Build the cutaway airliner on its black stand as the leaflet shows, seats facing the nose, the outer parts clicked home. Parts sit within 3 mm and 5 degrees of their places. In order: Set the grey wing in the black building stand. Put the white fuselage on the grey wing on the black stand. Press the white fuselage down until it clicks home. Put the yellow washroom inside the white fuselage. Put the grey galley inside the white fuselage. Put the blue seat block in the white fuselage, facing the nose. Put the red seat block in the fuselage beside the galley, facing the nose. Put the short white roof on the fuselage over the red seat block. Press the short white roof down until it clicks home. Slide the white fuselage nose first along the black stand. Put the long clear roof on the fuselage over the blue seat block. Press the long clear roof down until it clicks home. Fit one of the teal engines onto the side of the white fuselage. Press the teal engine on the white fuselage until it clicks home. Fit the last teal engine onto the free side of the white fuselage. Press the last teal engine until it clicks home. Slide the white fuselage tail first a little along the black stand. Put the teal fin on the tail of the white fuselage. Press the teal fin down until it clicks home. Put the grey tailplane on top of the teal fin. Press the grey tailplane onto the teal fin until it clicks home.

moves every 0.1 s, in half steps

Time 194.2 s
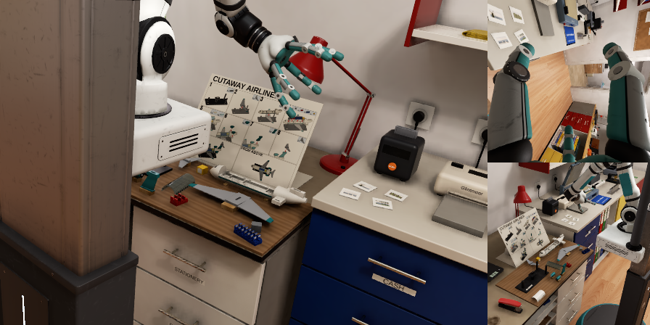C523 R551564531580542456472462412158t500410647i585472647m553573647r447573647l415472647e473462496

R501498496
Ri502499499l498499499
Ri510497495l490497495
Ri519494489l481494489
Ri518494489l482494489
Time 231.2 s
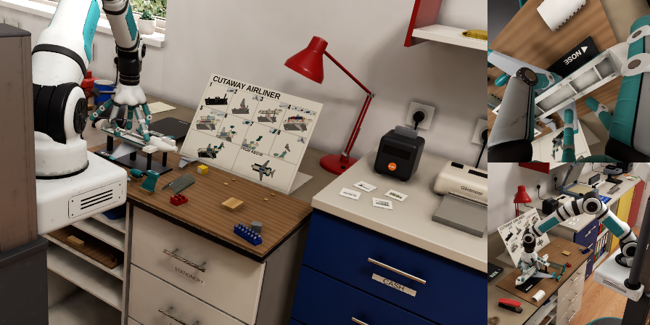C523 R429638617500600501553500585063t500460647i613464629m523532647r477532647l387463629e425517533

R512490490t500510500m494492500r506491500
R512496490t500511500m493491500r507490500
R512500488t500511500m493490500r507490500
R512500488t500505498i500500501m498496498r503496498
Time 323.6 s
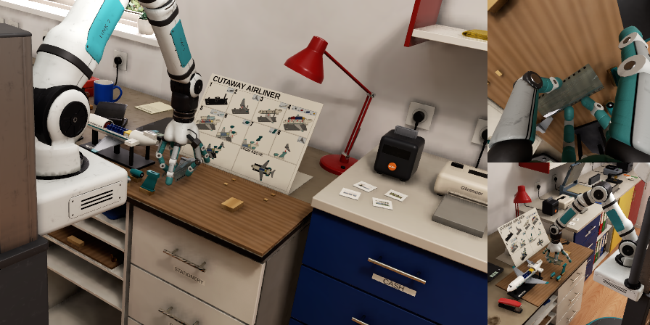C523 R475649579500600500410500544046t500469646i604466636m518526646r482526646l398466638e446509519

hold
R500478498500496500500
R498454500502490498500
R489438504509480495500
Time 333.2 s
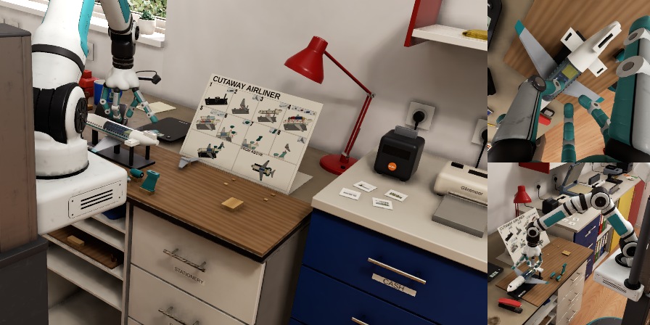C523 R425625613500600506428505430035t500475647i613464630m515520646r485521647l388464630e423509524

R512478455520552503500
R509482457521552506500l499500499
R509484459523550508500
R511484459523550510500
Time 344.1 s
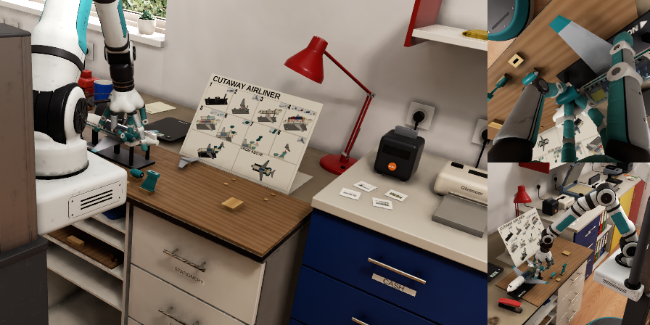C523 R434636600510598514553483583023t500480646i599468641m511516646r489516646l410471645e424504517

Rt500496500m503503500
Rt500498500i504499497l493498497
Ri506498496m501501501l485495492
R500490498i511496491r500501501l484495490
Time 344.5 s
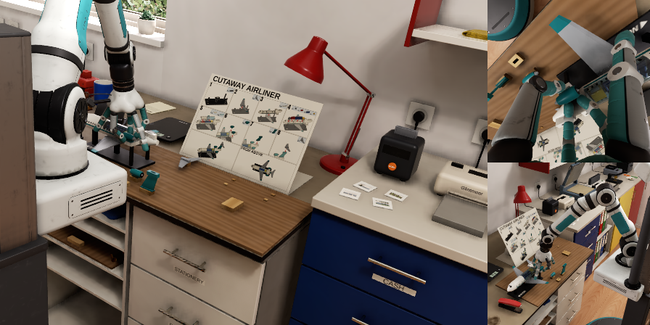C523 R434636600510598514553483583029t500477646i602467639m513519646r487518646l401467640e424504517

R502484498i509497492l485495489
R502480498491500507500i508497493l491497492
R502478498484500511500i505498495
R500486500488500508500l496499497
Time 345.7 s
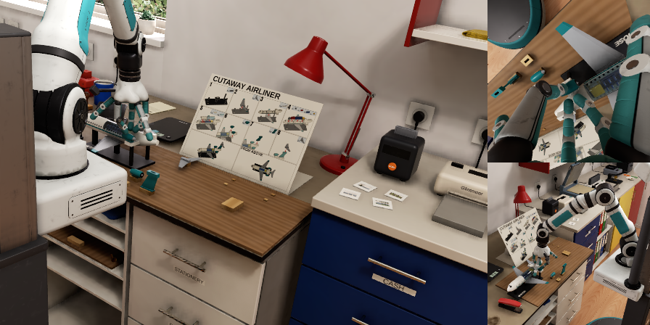C523 R434631600503600503554496584013t500486647i613463629m509512647r492511647l388463629e426505518

R502500498495500505500t500506499m497495499r503496499
R504500499495500505500t500505497i499500501m497496497r504496497l501500501
R502500498t500501500i500501500m499499500r501499500l499500500
R501500496t500503498i499500501m497497498r503497498l500500501
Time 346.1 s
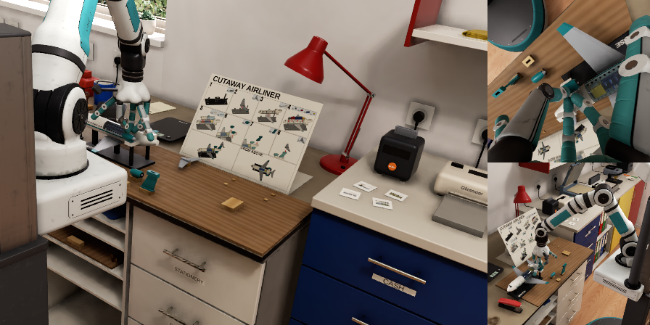C523 R435631600500600500554500584006t500490646i612464630m507509646r493508646l387463629e427506519

R501504496t500510494i496501504m493492494r507492494l505502504
R500506498t500499501i501500499m499500500r501500500l501500500
R500510498t500501499i499500500m497498498r503498498l500499500
R500514498t500497502i498501502m499501501r501501500l504501503
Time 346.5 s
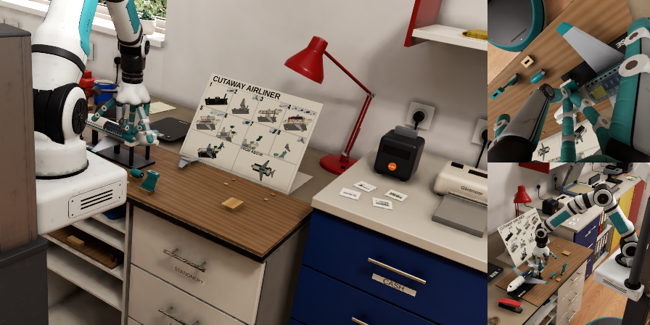C523 R435632600500600501554500584001t500492644i611464631m506506644r493506645l388463630e427506520

R501518496t500503499i494502505m497499499r504498498l504502504
R501524496t500510494m493493495r508492494l506502505
R501530494t500517489i494502505m489488490r512487489l506502505
R501534496i494502505l506502505
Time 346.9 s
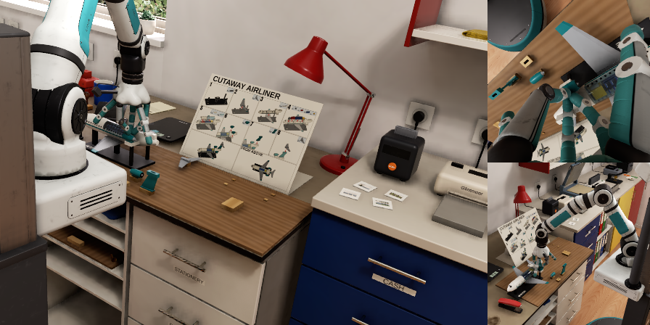C523 R435633600500600501554499584001t500492644i605466636m506506644r494506645l396466636e427507521

Ri494502504l506502504
Ri494502504l506502504
hold
R501534496i494502503l506502504
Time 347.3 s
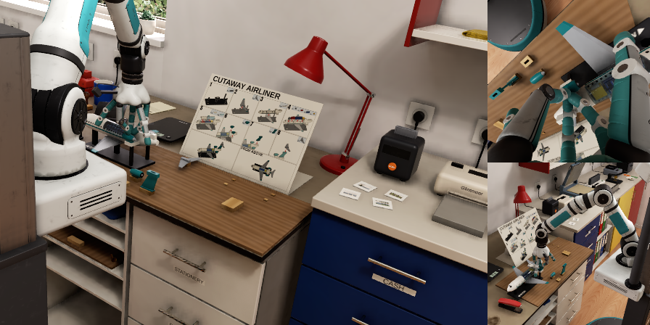C523 R435633600500600501554499584000t500492644i599468640m505503643r493506645l402468641e427507521

R501532496t500515489i495502503m492492492r511487489
R501522496t500508493i501500500m496498496r507493493l499500499
R499510496t500494500i511497493m504509502r498505499l490497493
R499496496t500483503i516495488m509517504r492513502l485495489
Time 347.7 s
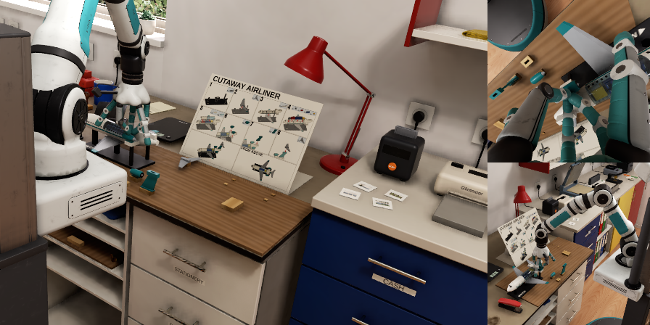C523 R435633600500600500554500584002t500491643i602467639m506505642r493508644l400467639e427507521

R501482496t500482504i513495489m510517505r491515503l485495489
R501468496m509515504l490497492
R501462496500498500500i504498496m504506502r497505501
R501456496502486498500m501502500
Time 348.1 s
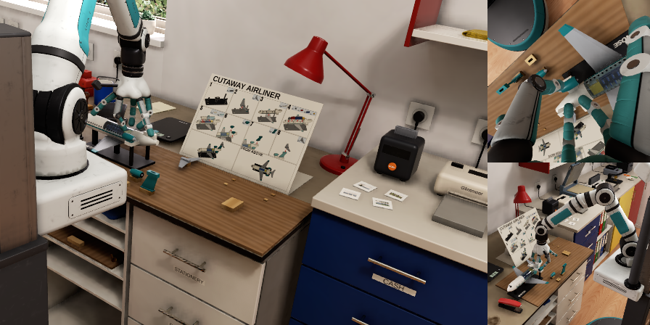C523 R435627600500600500552500585035t500474647i612463630m515521647r485521647l388464630e426505518

R501448496507472497500i501500499
R499442494511460496500
R501442492513450494500
R502448488517448493500
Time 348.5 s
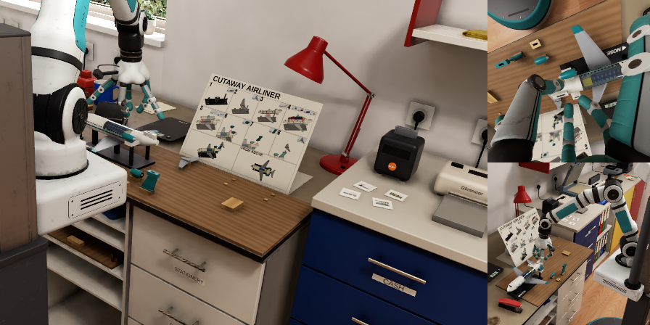C523 R435615599503600509522490597035t500474647i613463629m515521646r485521647l387464629e425500508

R500452486520448491500
R499456480520448489500
R500460476518448487500
R502468468517446485500
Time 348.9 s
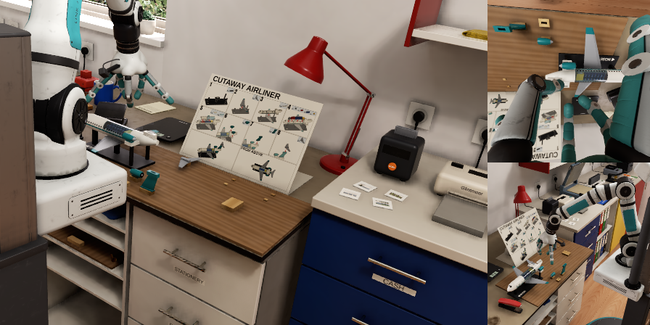C523 R435606595504597526481476595035t500474647i613463629m515521646r485521647l387464629e424494494

R499478459515442484500
R498490453507440483500
R498500451501440480500
R500510453498438479500
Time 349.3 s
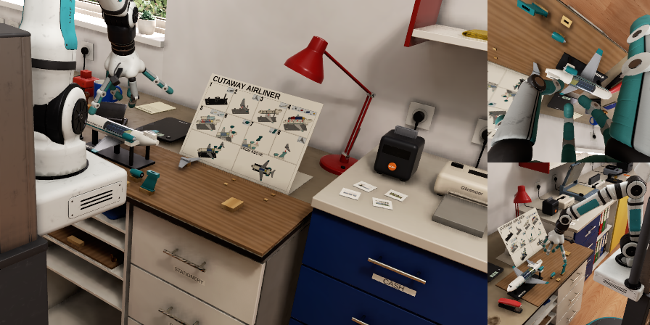C523 R434604586504595532438477575035t500474647i613463629m515521646r485521647l387464629e423491481

R500516455496436479500
R499522459496436479500
R501526462496438479500
R502530464496438479500
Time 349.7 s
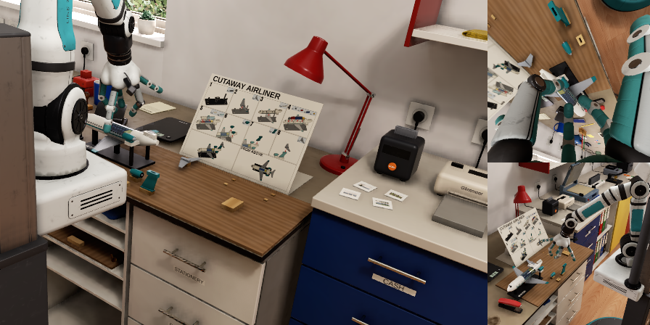C523 R434610577505595531408492538035t500474647i613463629m515521646r485521647l387464629e422491476

R505534468496438479500
R506538475493438481500
R507542481491438480500
R510544490489438480500
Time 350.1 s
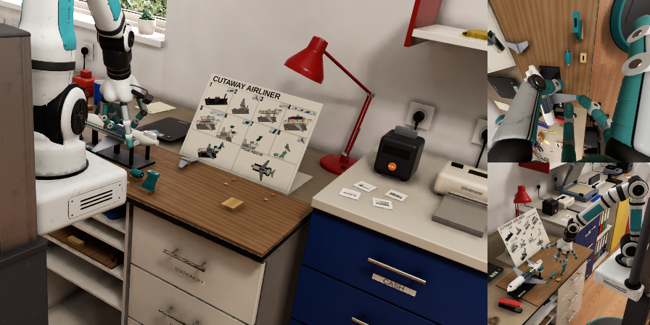C523 R435619573505596528401508492035t500474647i613463629m515521646r485521647l387464629e423491478

R511546494487440480500
R512548500487440480500
R514548502487440480500
R515550507487440482500
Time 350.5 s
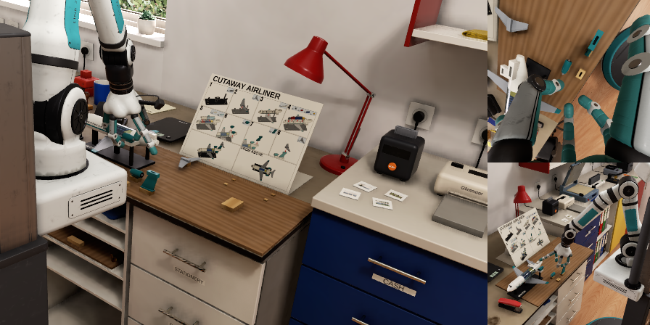C523 R438630573509597521417519447035t500474647i613463629m515521646r485521647l387464629e424493490

R514552511489442482500
R514552513493448484500
R514548513494456487500
R512540510497470491500
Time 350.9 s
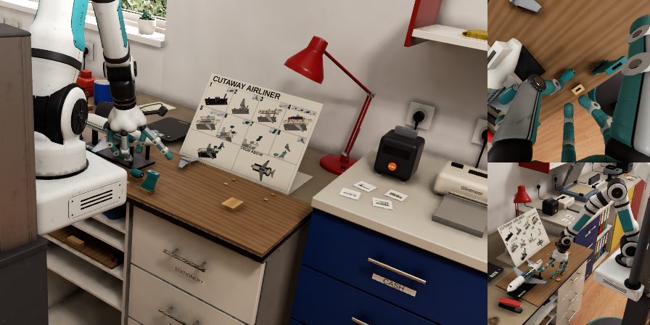C523 R441641576512598519445522420035t500474647i613463629m515521646r485521647l387464629e426497503

R509532508499482496500
R506518503
hold
hold
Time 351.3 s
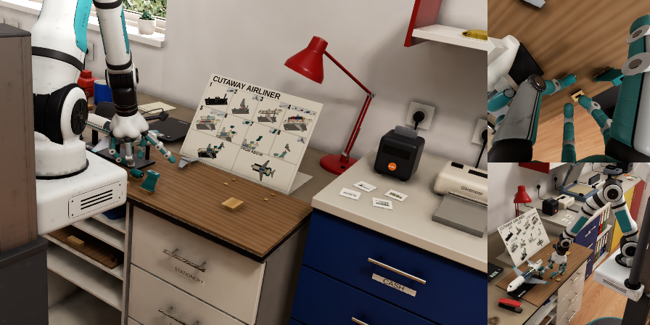C523 R442645577512597519449522417035t500474647i613463629m515521646r485521647l387464629e427499508

hold
hold
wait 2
R504512503
R507528505502502500500
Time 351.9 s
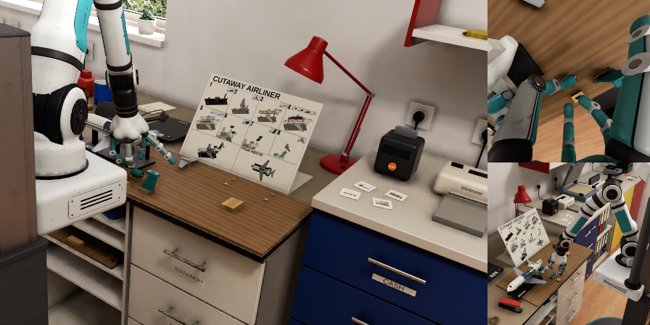C523 R443647578512597519449523417035t500474647i613463629m515521646r485521647l387464629e427500509

R508538510
R508536512
R507530507
R504522501
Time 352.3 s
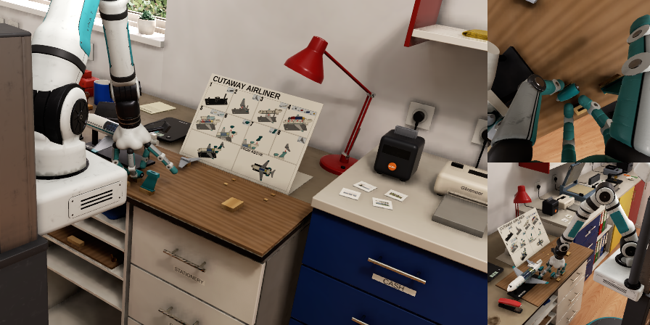C523 R444654580512597519448523418035t500474647i613463629m515521646r485521647l387464629e429505517

R500512498
R500504498
R500500498
R500500498
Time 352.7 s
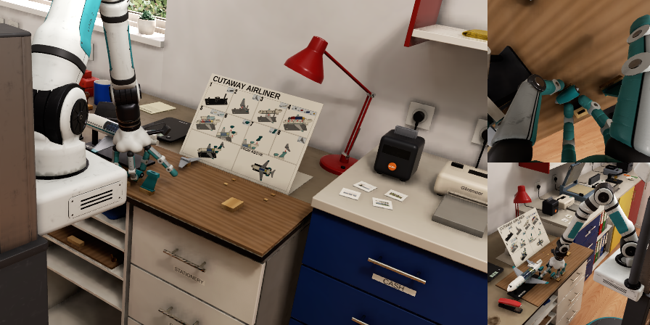C523 R444656580512597520448523418035t500474647i613463629m515521646r485521647l387464629e429506518

hold
hold
Rt500502500m500499500r502498500
Rt500505500m498496500r503495500
Rt500505500r503495500
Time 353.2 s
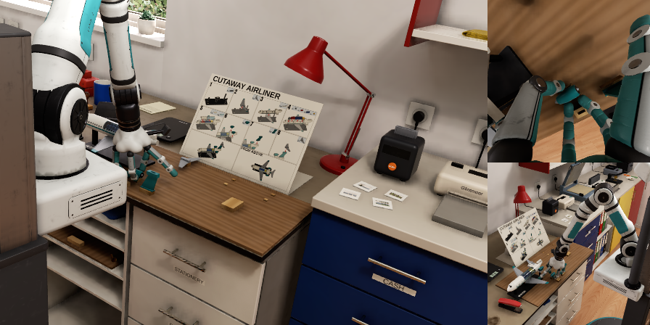C523 R444656580512597520448523418030t500477647i613463629m514519646r487518647l387464629e429506519

Rt500505500m497496500r504495499
Rt500505500m497496500r504495499
Rt500505500m497496500r504496500
Rt500501500m497496500r501500500
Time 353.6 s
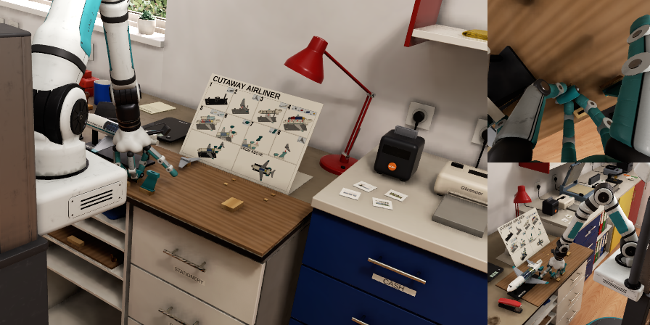C523 R444656580512597520448523418021t500481647i613463629m511515647r490515647l387464629e429506519

Rt500502499m499499499r501499499
Rt500510495i498501502m495494496r505492495l501500501
Rt500518490i496502504m492489492r509487491l504501504
Rt500522486i494502505m490485489r511483488l507502506
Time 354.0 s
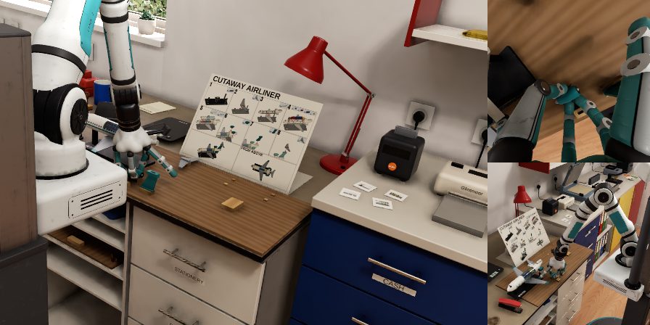C523 R444656580512597520448523418018t500483647i610464631m510514646r491514646l389464631e429506519

R500492498i494502505l507502506
R501488496i494502505l506502505
R499482494i494502505m492486491l506502505
R497476493i494502504r509483489l506502505
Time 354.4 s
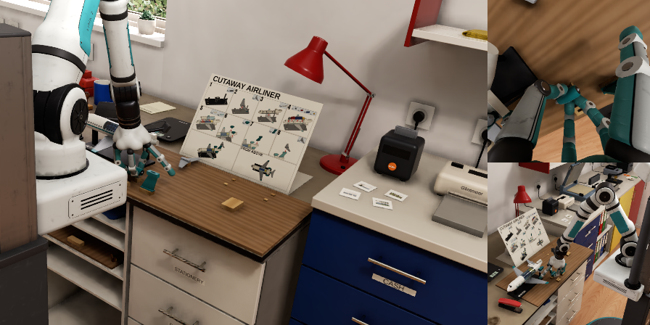C523 R444653579512597520448523418017t500484646i604467637m509514645r491514646l397466637e429505517

R496468489i494502504m492485491
R494464487i493502504
R492466486i493502504
R493472491i493502504
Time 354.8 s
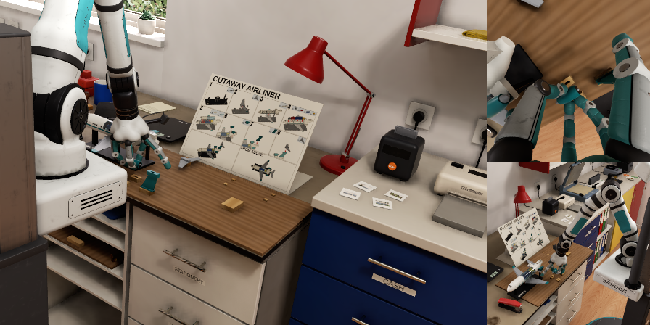C523 R442646577512597520448523418017t500483646i596469642m509514646r491514646l400468640e427501510

R497484493i494502503r508482489
R501494496i494502503
hold
hold
R500476498
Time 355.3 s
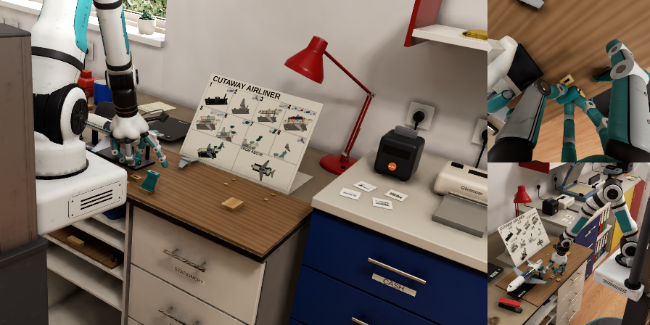C523 R442645577512597520448523418017t500483646i589471645m509514645r491514646l400468640e427500508

R500456498500504502500
R500442498501516504500
R502440500503530509500m493485491r508482489
R502442502504546515500
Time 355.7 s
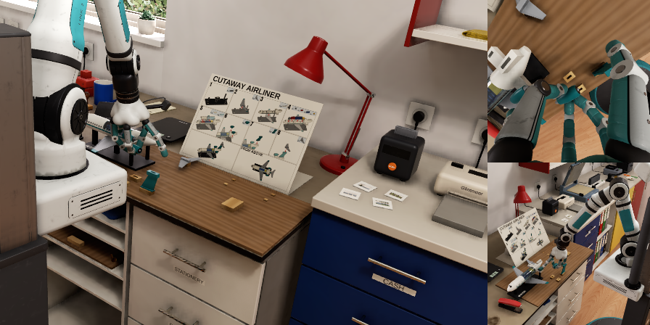C523 R442634577511597519438522425017t500483646i589471645m509514645r491514646l400468640e426496499

R502446502507558517500
R501450506511562518500
R501456508513562518500
R502462513515560519500
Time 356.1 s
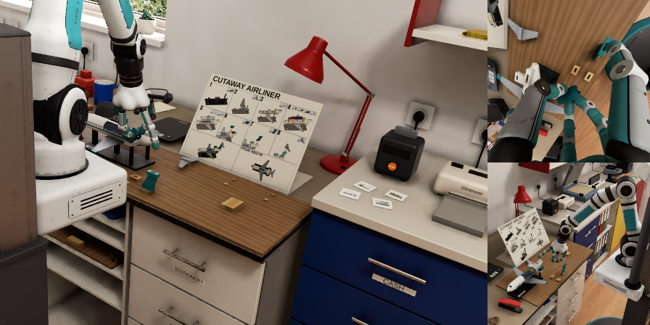C523 R442623579507597522409515462017t500483646i589471645m509514645r491513646l400468640e425493491

R503468517517558517500
R504474523517558517500
R503482527515560519500m494484491r507481489
R505490531511562520500
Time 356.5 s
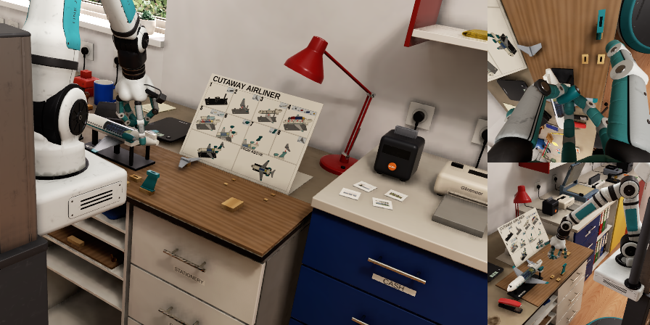C523 R443618584506595531400504507017t500483646i589471645m509514645r491513646l400468640e425493488

R504496533506564521500
R504500535506564521500
R504504533506564521500
R504506533506564521500
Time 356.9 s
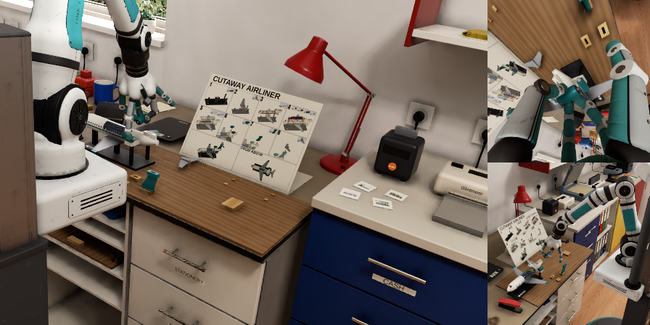C523 R444618592506594533416487553017t500483646i589471645m509513645r491513646l400468640e426494494

R504508533506564523500
R505510531506562523500
R505512531502562523500
R505510531494560521500
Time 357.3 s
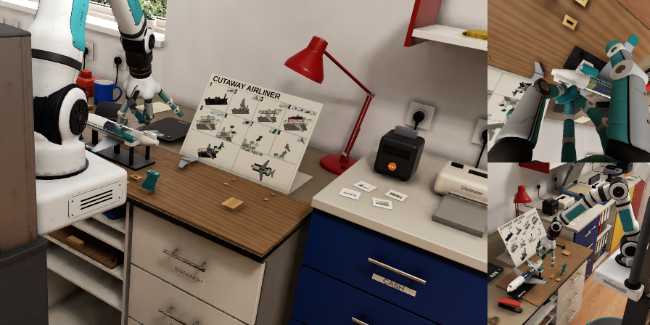C523 R445621600506594533453474584017t500483646i589471645m509513645r491513646l400468640e427497502

R503510529488554522500
R503510527482550519500m495485492r506481489
R506508525477546518500
R504508525475542516500
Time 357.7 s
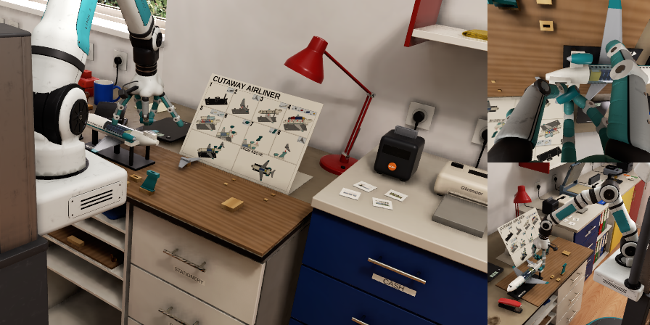C523 R445623606501598518493482598017t500483646i589471645m509513646r491513646l400468640e430502513

R504510525473540514500
R504510525471540513500
R504510525472540511500
R505512527472540507500
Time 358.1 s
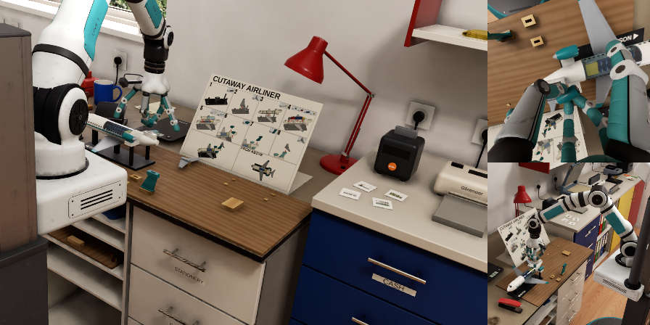C523 R446626612494600497524504597017t500483646i589471645m509513646r491513646l400468640e433512526

R505514529473542505500
R503516527479538504500
R504516525486532502500
R503516519492522499500
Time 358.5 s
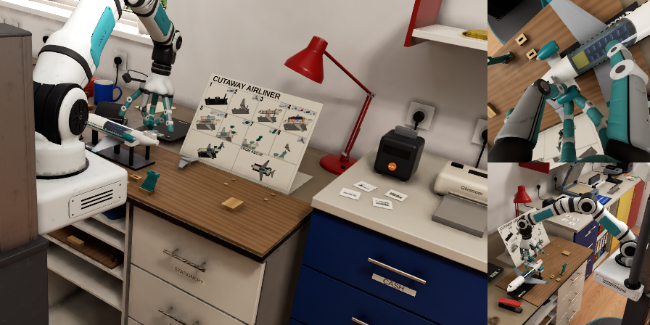C523 R447630618488598483550521584017t500483646i589471645m509513646r491513646l400468640e436524538

R502516513496510499500
R501508506
hold
hold
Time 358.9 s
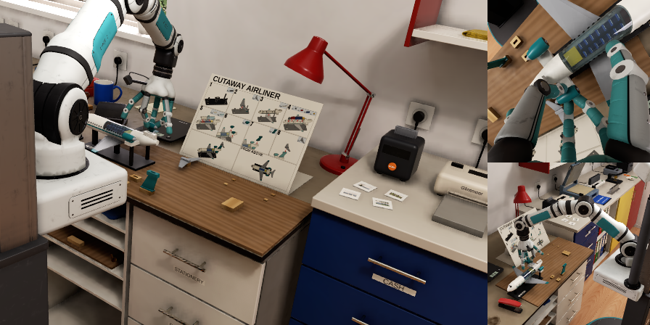C523 R447632620488598482554522581017t500483646i589471645m509513646r491513646l400468640e436528541

Rt499521487m496485492r505481489
hold
hold
R500498498500502500500
hold
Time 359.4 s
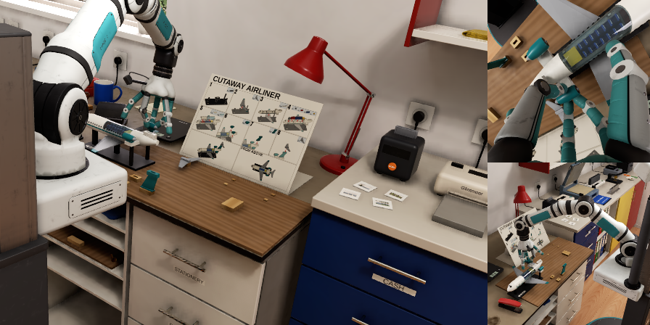C523 R447632620487598482554522581017t500483646i589471645m509513646r491513646l400468640e436528540

hold
hold
R500498498502498500500
R500502500
R500506498
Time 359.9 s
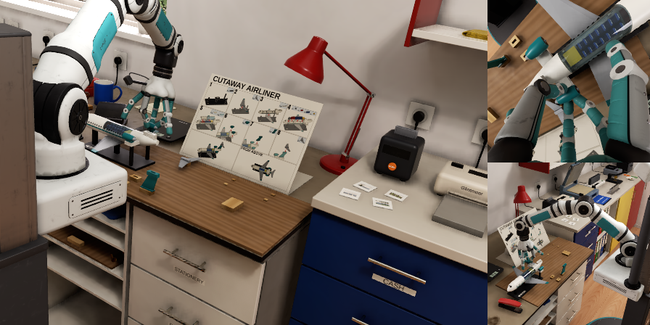C523 R447633620487598482554522582017t500483646i589471645m509513646r491513646l400468640e436528541

R500510498t499522486m497485492
R500508498
R502504498
R502500498
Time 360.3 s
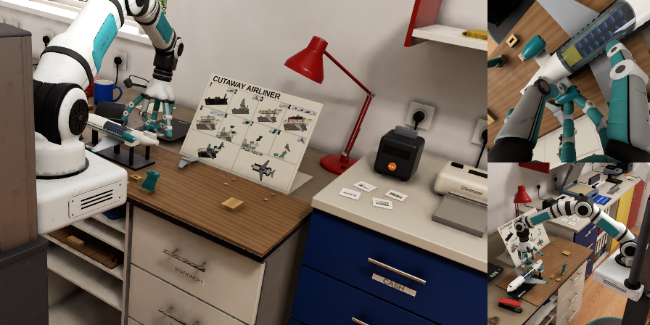C523 R447635620487598482554522582017t500483646i589471645m510513646r491513646l400468640e436529541

R502500498
R500500498
R499502496
hold
R500502498
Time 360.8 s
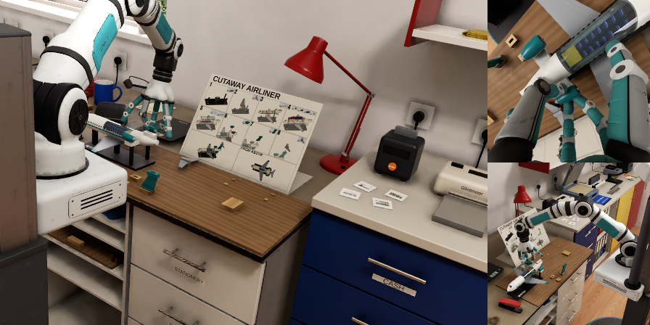C523 R447635620487598482554522582017t500483646i589471645m510513646r491512646l400468640e436529541

R500502498
R500504498
Rt499522486m498486493
hold
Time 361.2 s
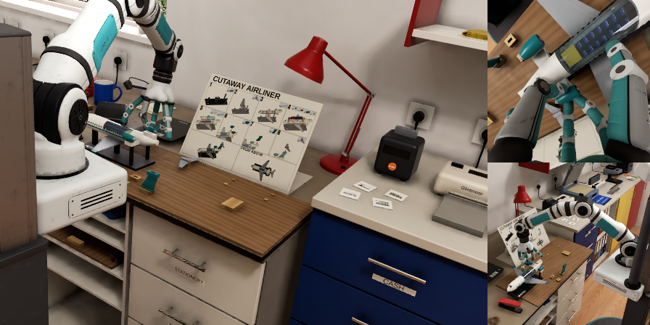C523 R447636620487598482554522582017t500483646i589471645m510513646r491513646l400468640e436530542

hold
Rt500512494m499493497r503490495
Rt500499500m499500500r500499500
Rm500501500r499500500
Rm501500500r499500500
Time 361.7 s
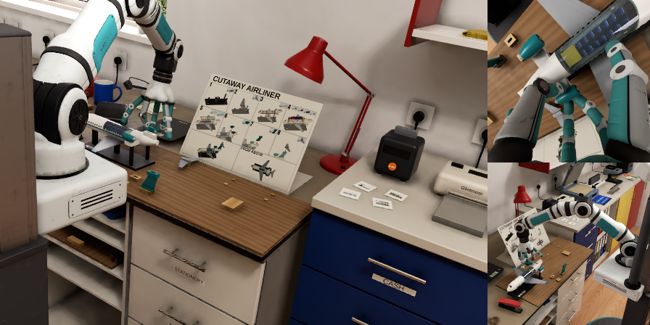C523 R447636620487598482554522582020t500480647i589471645m510514646r490514647l400468640e436530542

Rt500500499m501500499r499501499
Rt500500499m501501499
Rt500497499m503503499r497503499
Rt500497500r497503500
Rt500497500m502502500r498502500
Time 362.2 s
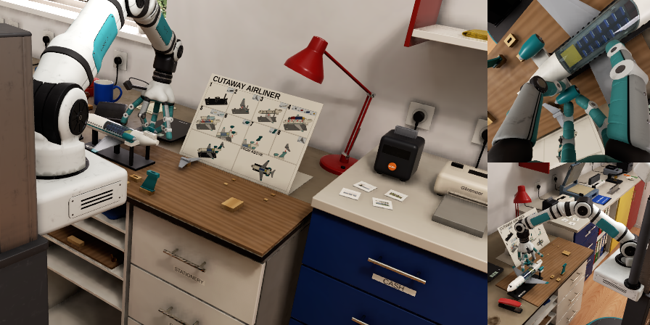C523 R447636620487598482554522582027t500478646i589471645m512517645r488516646l400468640e436530542

Rt500499500i511497494m501501501r499502501l494498496
R500494498i516495491m501501501l491497493
R500488498i514495492l491497493
R501482496505500497500i512496491l493498494
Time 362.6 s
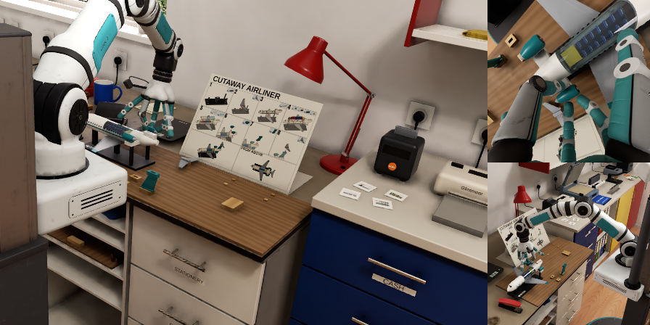C523 R447635620488598483554521582029t500477646i603467637m513518646r487518646l393465634e436529541

R499478494514498490500i510497492m500501501
R499480496516498491500i508497493l496499497
R501488496509500495500r499501500
R500496498i502499498l496499496
